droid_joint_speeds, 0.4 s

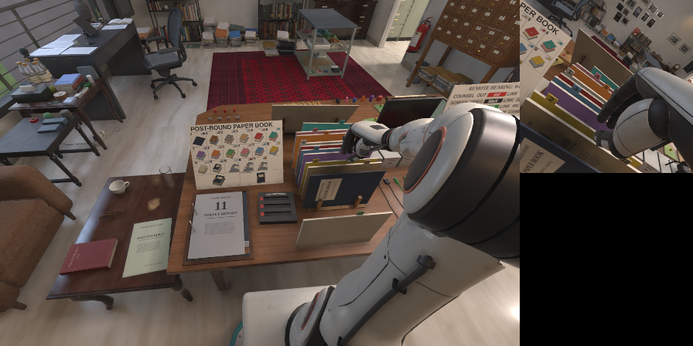R joints 38 5 119 57 41 -105, 588 -229 262, 24 3 -97, 97 8 24, 13, tips 21 50 176, 30 84 178, 5 84 178, -18 85 173, -39 88 155. Torso joints 504. Base. Camera 20 149 802, 68 -5 -73, -8 -100 0

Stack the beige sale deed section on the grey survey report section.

[-0.01, 0.08, 0.06, 0.09, -0.06, -0.13, 0.90, 0.000, 0.000, 0.000, 0.000, 0.000, 0.000, 0.000, 0.000, 0.000, 0.000, 0.000, 0.000, 0.000, 0.000, 0.000, 0.000, 0.000, 0.000, 0.000]
